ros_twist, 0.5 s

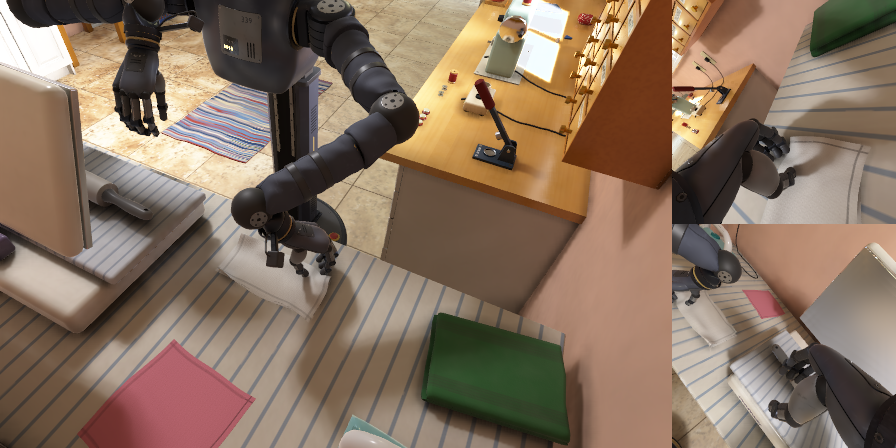R 450 20 232, 0 0 -100, 94 35 0, 40, tips 15 19 124, 21 74 125, 4 75 126, -13 75 122, -28 77 109. L 489 401 14, 0 0 -100, 68 -73 0, 23, tips 16 -32 122, 21 -69 124, 4 -71 124, -13 -69 122, -27 -71 109. Camera 956 652 723, -63 -27 -73, -44 90 4

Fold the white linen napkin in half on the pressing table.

right_twist: {linear: {x: 0.000, y: 0.000, z: 0.000}, angular: {x: 0.00, y: 0.00, z: 0.00}}
right_gripper: {position: 0.040}
right_thumb: {thumb_x: 0.000, thumb_y: 0.000, thumb_z: 0.000}
right_index: {index_x: 0.000, index_y: 0.000, index_z: 0.000}
right_middle: {middle_x: 0.000, middle_y: 0.000, middle_z: 0.000}
right_ring: {ring_x: 0.000, ring_y: 0.000, ring_z: 0.000}
right_little: {little_x: 0.000, little_y: 0.000, little_z: 0.000}
left_twist: {linear: {x: 0.008, y: -0.007, z: 0.001}, angular: {x: 0.00, y: 0.00, z: 0.00}}
left_gripper: {position: 0.011}
left_thumb: {thumb_x: 0.000, thumb_y: -0.010, thumb_z: -0.001}
left_index: {index_x: 0.000, index_y: 0.010, index_z: 0.001}
left_middle: {middle_x: 0.000, middle_y: 0.009, middle_z: 0.001}
left_ring: {ring_x: 0.000, ring_y: 0.009, ring_z: 0.000}
left_little: {little_x: 0.000, little_y: 0.009, little_z: 0.000}
